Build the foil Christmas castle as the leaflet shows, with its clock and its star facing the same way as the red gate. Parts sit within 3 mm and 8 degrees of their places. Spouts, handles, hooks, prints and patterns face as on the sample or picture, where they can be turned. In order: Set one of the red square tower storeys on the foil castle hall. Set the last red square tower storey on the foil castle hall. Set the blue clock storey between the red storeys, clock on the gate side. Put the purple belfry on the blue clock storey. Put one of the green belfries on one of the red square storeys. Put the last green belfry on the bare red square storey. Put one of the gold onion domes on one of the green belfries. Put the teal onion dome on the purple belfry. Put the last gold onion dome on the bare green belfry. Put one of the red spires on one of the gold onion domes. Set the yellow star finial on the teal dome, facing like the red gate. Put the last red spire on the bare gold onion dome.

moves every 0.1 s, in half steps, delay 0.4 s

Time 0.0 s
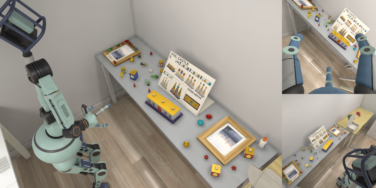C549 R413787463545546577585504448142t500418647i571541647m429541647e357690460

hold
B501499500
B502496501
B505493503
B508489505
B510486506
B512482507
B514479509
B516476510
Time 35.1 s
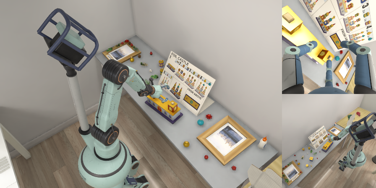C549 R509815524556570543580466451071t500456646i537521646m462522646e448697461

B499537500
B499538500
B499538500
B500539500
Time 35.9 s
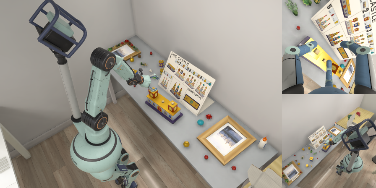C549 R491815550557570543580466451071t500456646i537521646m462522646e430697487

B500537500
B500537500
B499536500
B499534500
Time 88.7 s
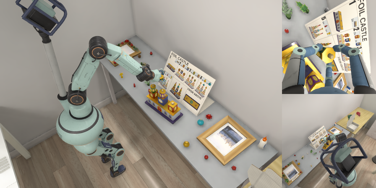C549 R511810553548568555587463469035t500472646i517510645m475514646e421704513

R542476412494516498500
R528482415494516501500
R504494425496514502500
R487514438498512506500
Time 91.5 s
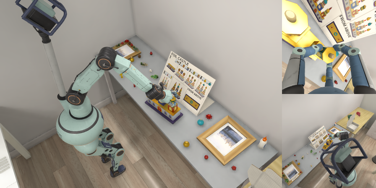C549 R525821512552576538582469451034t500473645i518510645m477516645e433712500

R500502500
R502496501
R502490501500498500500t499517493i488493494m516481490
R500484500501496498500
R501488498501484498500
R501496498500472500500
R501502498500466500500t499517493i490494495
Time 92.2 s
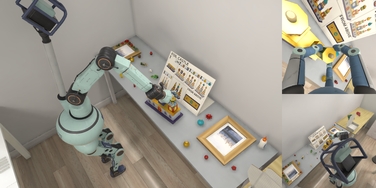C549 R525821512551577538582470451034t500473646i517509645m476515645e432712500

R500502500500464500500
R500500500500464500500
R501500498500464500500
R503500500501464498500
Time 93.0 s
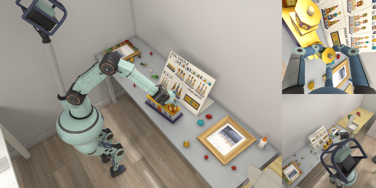C549 R525819512532576556594469489034t500472646i517509645m475514645e439719494

R500502500500476500500
R499500502502486501500
hold
R502498501
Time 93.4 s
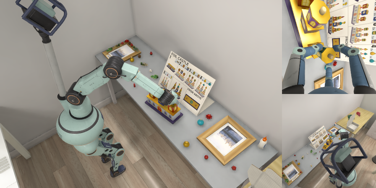C549 R524819512517576563594468513034t500472646i517509645m475514646e444725492

hold
R500500500
hold
R500500500498498499500t499518492i492495496m519482489
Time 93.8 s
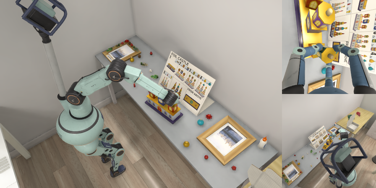C549 R524819512511576564593469521034t500472646i517509645m475514646e445727491

R499504502494494498500
R500506503490492500500
R499510502
R499512502
R500512500
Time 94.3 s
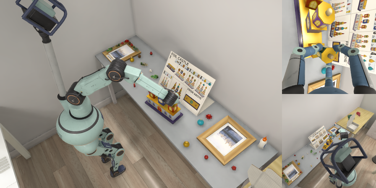C549 R524819512510576564592468523034t500472646i517509645m475514646e445727492

R500514500
R500514500
R500514500t499518493m518482490
R500516500
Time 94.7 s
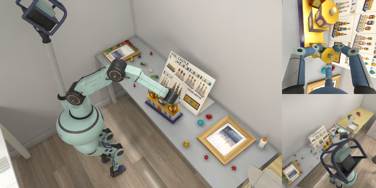C549 R524821513508579561592470527034t500472646i517509645m475514646e446728492

R500518500
hold
hold
hold
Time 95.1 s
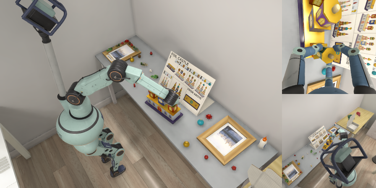C549 R524824513508579561592470527034t500473646i517510645m475514646e447729492

R500504500t499509497i496497498m510491496
R500500500t500501500i499500500m501500500
R500500500t500498500i502501500m498501500
Rt500496500i503502500m497501500
R501498498t500489500i514508500m491504500
R501492496t500478500i522513501m481509500
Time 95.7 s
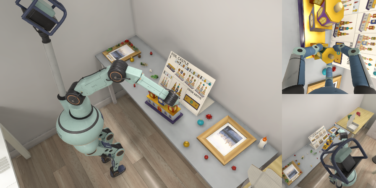C549 R524824512509579561592470526035t500472646i518510645m476515646e447729492

R499478492t500485501i518511501m487507501
R497464491t500493500m493503500
R493442493m499500500
R486426502500498500500t500501500
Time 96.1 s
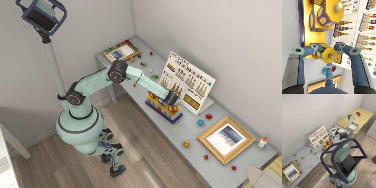C549 R524824512508579561592470526052t500464646i526515646m469519646e446729492

R479430527
R472448554500496500500i501500500
R464466577500494500500
R457480590500492500500
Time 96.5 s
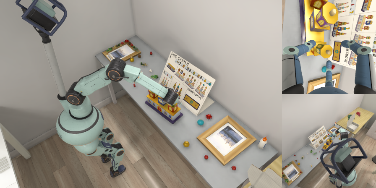C549 R523814511509579561591470526078t500452646i540523646m459524646e442723492

R454488597500490500500
R454492597500490500500
R454494597500490500500
R454496597500492500500
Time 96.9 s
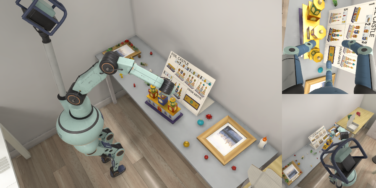C549 R515804524507579561590469530078t500453647i541523646m459523646e434713500

R453496599500492500500
R453498599502490501500
R453498599502490501500
R456500598500492500500
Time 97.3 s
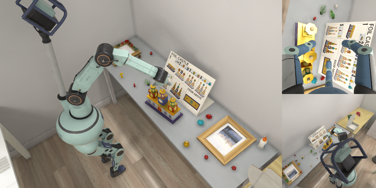C549 R505802545503579561588469536078t500453647i541523646m459523646e428708509

R455502596500492500500
R454502597500490500500
R454506597500490500500
R454508597500492500500
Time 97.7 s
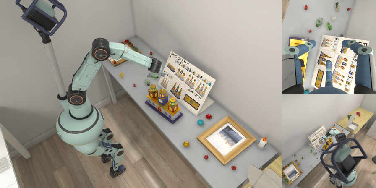C549 R495802566499579561586469542078t500453647i541523646m459523646e422705517

R455510596502492501500
R453514599502492501500
R455518596500492500500
R455522596500490500500
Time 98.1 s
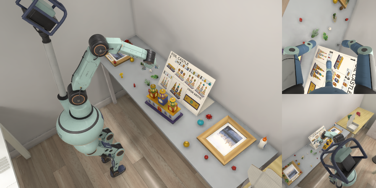C549 R484803587495580560582470548078t500453647i541523646m459523646e419705525

R457526594500490500500
R457532594503492500500
R456538591503492500500
R457542590500492500500
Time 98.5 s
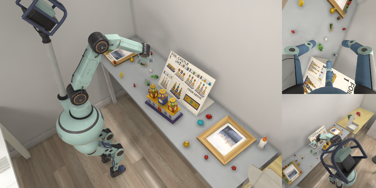C549 R474806609491580559579470553078t500453647i541523646m459523646e419708534

R459548586500492500500
R461556585500492500500
R465562578501492498500
R465568575503492500500
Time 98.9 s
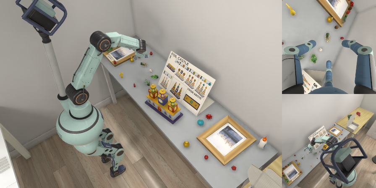C549 R464814629487580559576470558078t500453647i541523646m459523646e419715546

R466568574502492501500
R466570574500492500500
R467572572501494498500
R469572566501496498500
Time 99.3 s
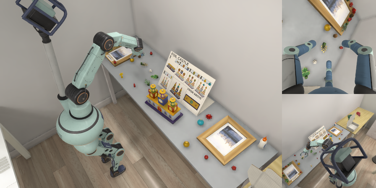C549 R455826647483580557572470563078t500453647i541523646m459523646e421727558

R477560550
R487546532
R494530515
R498516506
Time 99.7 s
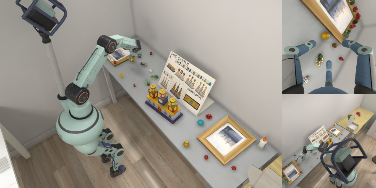C549 R447842663480580556568470567078t500453647i541523646m459523646e420743570

R500506503
hold
hold
R497506500t500506500i495497500m505497500
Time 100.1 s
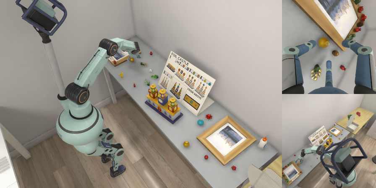C549 R444851669480580556568470567078t500453647i541523646m459523646e420750574

R492514504t500502500i498499500m502499500
R487526508t500508499i490494499m510495499
R485536511t500505500i496498500m504498500
R486544512t500505500i496498500m504498500
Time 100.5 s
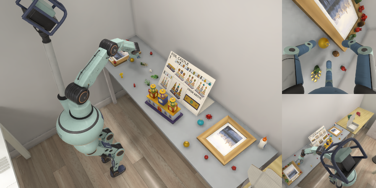C549 R444852669480580557568470567076t500454647i540523646m460523646e420750574

R491544513t500504501i497499501m503498501
R496532509t500506499i491495498m509495498
R498520506t500502500i498499500m502499500
R500508503
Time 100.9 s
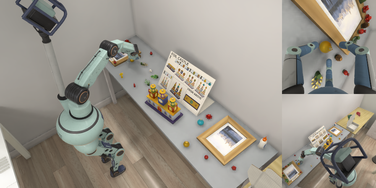C549 R441859671480580556568470567062t500461646i534519646m466520646e419756577

Rt500498501
hold
Rt500497501
Rt500503501i496498500m504498500
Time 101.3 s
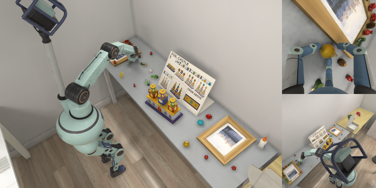C549 R441864673480580557568470567052t500466646i530517646m470517646e419760578

hold
Rt500504500i496498500m504498500
Rt500505500i496497500m504498500
Rt500505500i496497500m504498500
Rt500504500i496497500m504498500
Rt500498500i496498500m499500500
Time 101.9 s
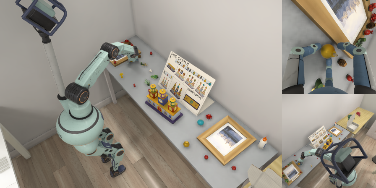C549 R441864673480580556568470567047t500469647i527516646m472516646e419760578

Ri496498500
Ri496498500
Ri499499500
Rt500504499i495497498m507495498
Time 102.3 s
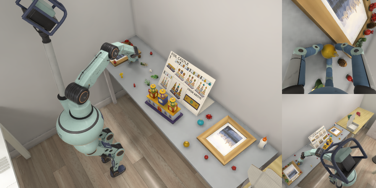C549 R441864673480580556568470567039t500473647i523513646m475516647e419761578

Rt500510497i489494494m513492495
Rt500513495i484491492m517490493
Rt500508497i490494495m511494496
hold
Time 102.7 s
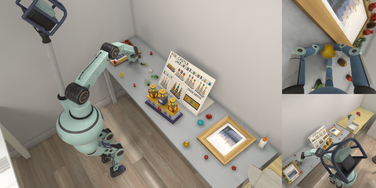C549 R441864673480580557568470567038t500472646i520512647m474515646e419760578

Ri490495496m510493496
hold
hold
R500496500
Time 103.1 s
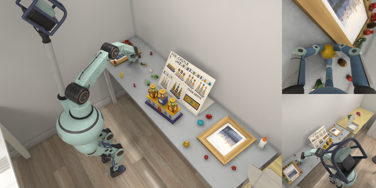C549 R441864673480580557568470567036t500474646i520511646m475515646e419761578

R498488499
R501476496
R504464488
R512454465500502500500
R523450438500506500500
R530450418500514500500
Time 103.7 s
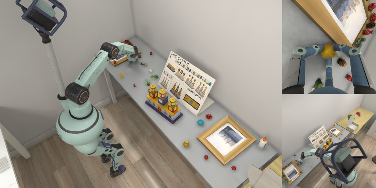C549 R441862673480580557568470567036t500473646i520511646m475515646e419758577

R530454411498520499500t500509497i489494495m512493495
R531456407497522500500t500511496i487493494m514492494
R532458405499522502500t500512495i485492493m516491493
R535458405500524500500
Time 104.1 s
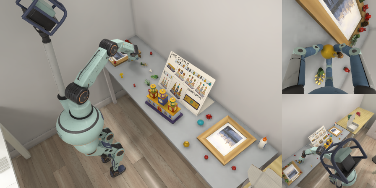C549 R445852663482580558570469564036t500473646i520511646m475515646e421743570

R535458405498524499500t500512496
R533460404497524500500
R531462407497524500500
R532462405498524499500
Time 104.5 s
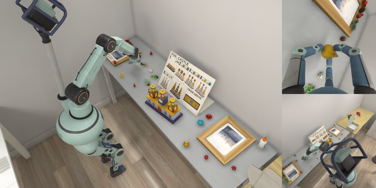C549 R452843643492580560580469551035t500474645i519511646m475515646e421727558

R533462406498524499500
R533464406500524500500
R535462405500524500500
R535462405497524500500
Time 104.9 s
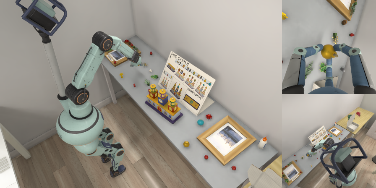C549 R460834622504580560588469535035t500474646i519511646m476515646e419714545

R533464406497524500500
R532466408498524499500
R533464406498524499500
R535464405498524499500
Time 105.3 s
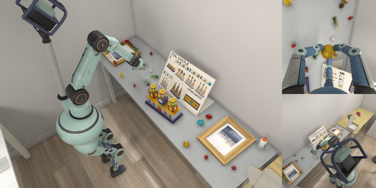C549 R468825601515580558593469519035t500474646i519511646m476515646e415705533

R533466406500524500500
R533468406500524500500
R535468405498524499500
R536472406497520500500
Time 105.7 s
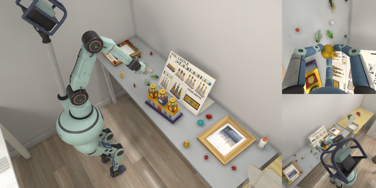C549 R476817581526580554595468502035t500474646i519511646m476515646e409699522

R534478409497516500500
R526490431498510499500t500510496i488494495m513491495
R518502454t500511496i487493494m514490494
R509510477500502500500t500510496i488494495m513491495
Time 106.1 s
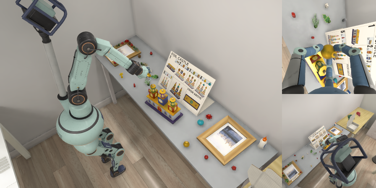C549 R484810560535580549594468485035t500474646i519511646m476515646e405695515

R503510492t500508497i491496496m511493496
R500508500
hold
Ri491495496
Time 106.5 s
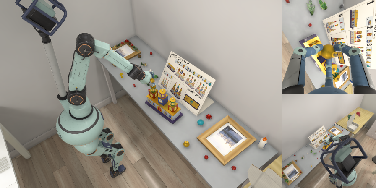C549 R489809546538580546593468480035t500474646i519511646m475515646e406695512

hold
Rt500510497i489494496m513492495
R503506500t500511496i488493495m514491494
R504512501500500503500m515491494
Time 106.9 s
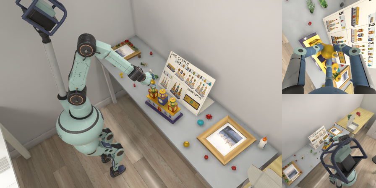C549 R489810546538580546593468479036t500474646i519511646m475515646e407696512

R503514500i487493494
R500514500
R498516499
R500518500
R500518500
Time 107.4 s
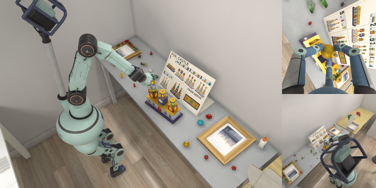C549 R490812546537581546593470479035t500474646i519511646m475515646e409697512

R499518502t500513495i485492493m516489493
R499512502t500515494i483491491m519488491
Rt500515494i480489490m520486490
hold
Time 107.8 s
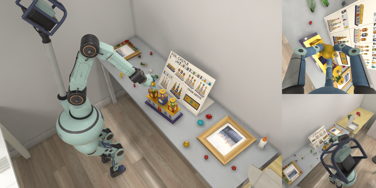C549 R490815546537581546593469479035t500474646i519511646m476515646e411698513

Rm520485490
Rt500511496i485491493m515489493
R500504500t500504499i495497498m505496498
R500500500500500500500t500499500i501500500m499500500
Rt500497500i502501500m497501500
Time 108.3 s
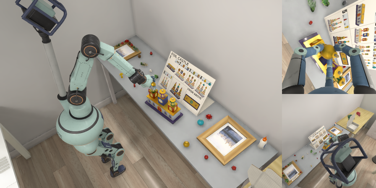C549 R490816545537580546593469479036t500475646i520512646m476516646e412698513

R500500500t500495500i504502500m496502500
R500498500t500482500i518510500m485507500
R498492499500500497500t500478501i523513500m482509500
R496482495i517510500m487506500
R494470491501502496500i508504500
R496458478500506490500i502501500
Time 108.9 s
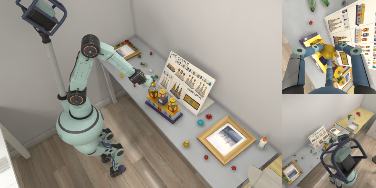C549 R490816545537580546593469479051t500467646i527516646m469520646e411698513

R502452462499512484500
R511462452495518479500
R518476447492522477500
R522486447488524479500
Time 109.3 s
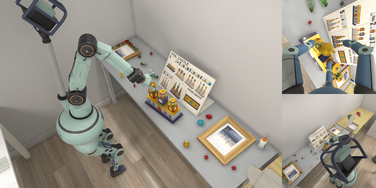C549 R489810543542578546591465477083t500450647i543525647m457525646e405695512

R523492450484522484500
R524496451482522490500
R531494448482524495500
R545494439483526500500
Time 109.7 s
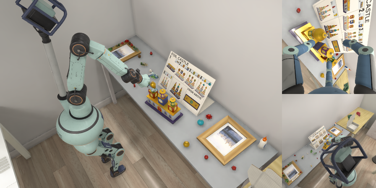C549 R493803531561572533579449466084t500450647i543525647m457525646e398692510

R559494429485528504500
R571494425487528508500
R582494428489530509500
R588496432493528510500
